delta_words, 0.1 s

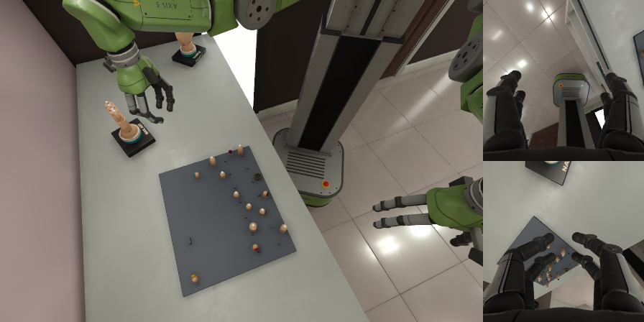R -226 449 402, 11 99 -7, 41 2 91, 27, tips 18 -21 146, 18 21 146, -18 21 147, -18 -21 146. L 360 471 108, 0 100 0, -97 0 24, 126, tips 18 74 147, 18 -74 147, -18 -74 147, -18 74 147. Base. Camera 638, -1 87 48, 100 1 0

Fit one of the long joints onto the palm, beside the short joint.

R right 46 down 15 near 2 ccw 10 open 1t500500500i500500500m500500500r500500500 L right 0 B500500500
